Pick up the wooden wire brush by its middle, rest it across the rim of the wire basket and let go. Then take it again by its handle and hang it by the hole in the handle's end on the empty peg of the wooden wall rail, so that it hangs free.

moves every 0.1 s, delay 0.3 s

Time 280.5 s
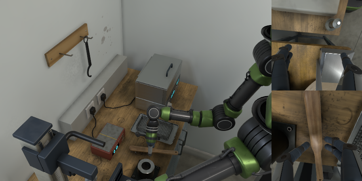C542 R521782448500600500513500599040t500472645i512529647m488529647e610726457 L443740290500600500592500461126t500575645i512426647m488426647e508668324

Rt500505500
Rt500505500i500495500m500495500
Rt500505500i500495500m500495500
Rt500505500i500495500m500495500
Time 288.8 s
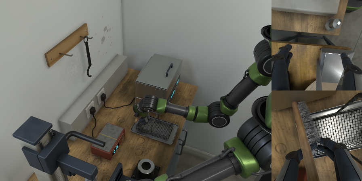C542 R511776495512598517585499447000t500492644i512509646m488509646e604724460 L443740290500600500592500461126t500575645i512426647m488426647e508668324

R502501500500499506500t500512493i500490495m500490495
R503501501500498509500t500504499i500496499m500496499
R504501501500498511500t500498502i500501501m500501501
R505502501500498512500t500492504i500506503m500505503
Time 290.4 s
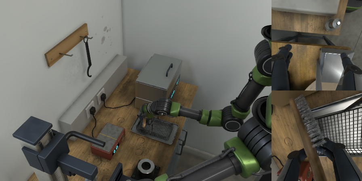C542 R512778495481597516584525452000t500500640i512503644m488503644e622728457 L444740290500600500592500461126t500575645i512426647m488426647e508668324

Rt500491502i500507501m500507501
Rt500479504i500518502m500517502
Rt500476504i500518502m500521502
Rt500479502i500519501m500519501
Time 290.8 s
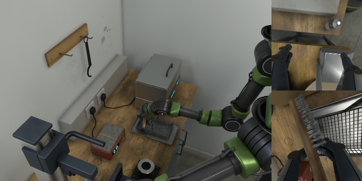C542 R512778495481597516584525452000t500499642i512505644m488504645e622728457 L443740290500600500592500461126t500575645i512426647m488426647e508668324

hold
Ri500507500
Ri500502500m500502500
hold
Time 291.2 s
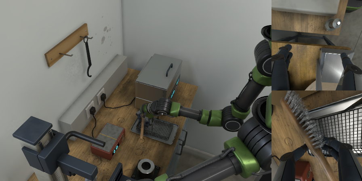C542 R512778495481597516584525452028t500477645i512522646m488523647e622728457 L443740291500600500592500461126t500575645i512426647m488426647e508668324

hold
R500498498501499497500t500501500
R499496496502497494500t500507498i500494499m500494499
R497495494503496491500t500517495i500487497m500487497
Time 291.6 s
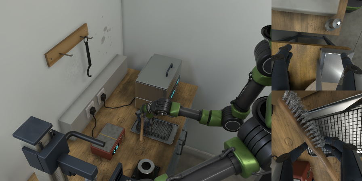C542 R512778495481597516584525452040t500471645i512528646m488528646e622728457 L443740290500600500592500461126t500575645i512426647m488426647e508668324

R497495493503495490500t500525490i500480494m500480494
R497495493503494489500t500520493
R497495493503494489500t500508498i500491498m500492498
R497496493503494489500t500497504i500499502m500501502
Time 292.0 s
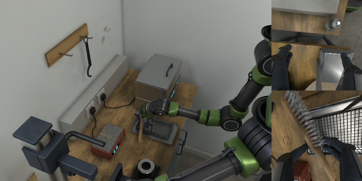C542 R511777494487597518587520455024t500480643i512522645m488521645e620728457 L444740290500600500592500461126t500575645i512426647m488426647e508668324

R497496493503495489500t500490506i500503503m500507504
R498497494502495490500
R498497495502496492500t500496502i500501501m500503502
Rm500501501
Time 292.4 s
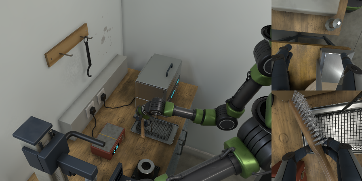C542 R510776491498598521592511461007t500489641i512515644m488511643e614727458 L443740290500600500592500461126t500575645i512426647m488426647e508668324

Ri500500501m500501501
Rt500500501
R502499500
hold
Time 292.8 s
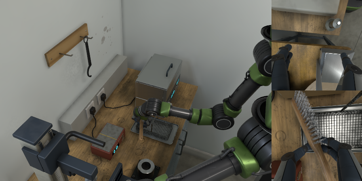C542 R509776490505597524594504465017t500482645i512517646m488516646e609726458 L443740290500600500592500461126t500575645i512426647m488426647e508668324

hold
R502498501501504500500i500499499m500499500
R502496502501508500500
R503496502502513501500
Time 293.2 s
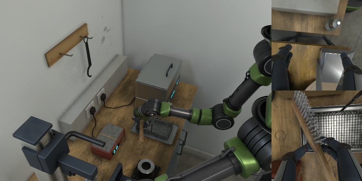C542 R509776490505597524594503465018t500482646i512518647m488517646e609725458 L443740290500600500592500461126t500575645i512426647m488426647e508668324

R504497503503516501500
R504498503503517501500
R503499503503517500500
R503499503503517500500
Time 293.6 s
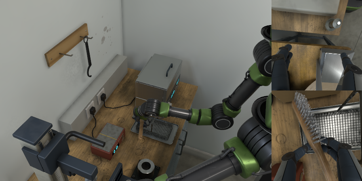C542 R510775490507597525590504457018t500482646i512517646m488516646e608725458 L443740290500600500592500461126t500575645i512426647m488426647e508668324

R504500503503518500500
R504500503503518500500
R504501503503518500500
R504502502504517500500
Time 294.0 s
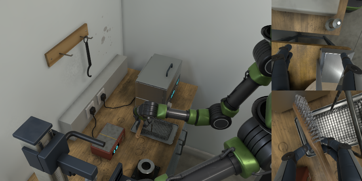C542 R511775491513596526578507438018t500482646i512517646m488516646e604724457 L443740290500600500592500461126t500575645i512426647m488426647e508668324

R504504502503516501500
R503505502503514501500
R503505502502511500500
R502502502501507500500
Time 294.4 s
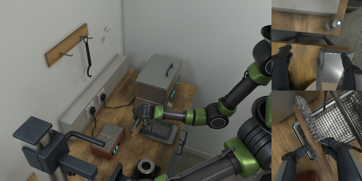C542 R512776492517595527565509424018t500482646i512517646m488516646e600722457 L443740290500600500592500461126t500575645i512426647m488426647e508668324

hold
hold
hold
R502500500
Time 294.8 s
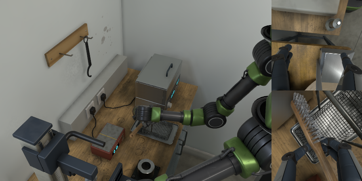C542 R512777492520594526557511419018t500482646i512517646m488516646e598722457 L443740290500600500592500461126t500575645i512426647m488426647e508668324

hold
Rt500499500i500501500m500501500
Rt500497500i500503500m500503500
Rt500496500i500504500m500504500
Rt500495500i500505500m500505500
Rt500492500i500508500m500509500
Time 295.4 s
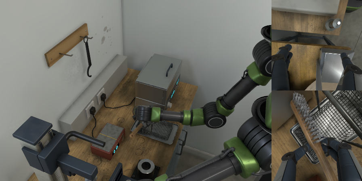C542 R512777492520594526557511418019t500481646i512518646m488517646e598721457 L443740290500600500592500461126t500575645i512426647m488426647e508668324

Ri500507500
Ri500504500
Ri500502500
hold
